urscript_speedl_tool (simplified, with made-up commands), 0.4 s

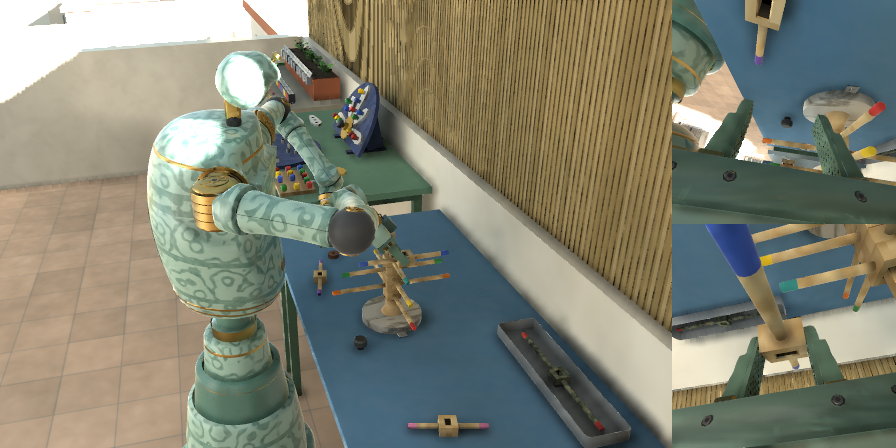R 141 787 1424, 62 77 13, -23 2 97, 39. L -36 919 1753, 4 77 -64, 100 0 6, 60. Base. Camera 1058, -1 44 90, 100 3 0

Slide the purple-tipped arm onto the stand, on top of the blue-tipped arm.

right: speedl(in_tool([-0.101, 0.181, -0.095, 0.00, 0.00, 0.00]), a=5)
right: rq_move(187)
left: speedl(in_tool([0.189, -0.078, 0.011, 0.09, 0.00, 0.12]), a=5)
left: rq_move(115)
set_base([0.000, 0.000, 0.000])
